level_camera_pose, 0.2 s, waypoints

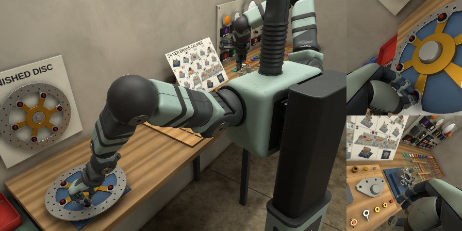R 286 440 1227, -1 100 0, 31 0 95, 23, tips 13 21 104, 20 58 105, 5 57 105, -9 34 55. L -316 608 580, -1 100 0, 99 1 -15, 2, tips 12 -31 105, 19 -46 105, 6 -47 105, -9 -34 56. Base. Camera 1511, -4 49 87, 100 8 0
R571610557499600500531500595023t500500500i500500500m500500500r500500500 L421652395499600500599501485002t500500500i500500500m500500500r500500500 B500500500

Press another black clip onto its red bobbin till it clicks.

R571610557500600500531500595023t499499500i500501500m500501500 L422656394501600500599499485003i501499501m500499500
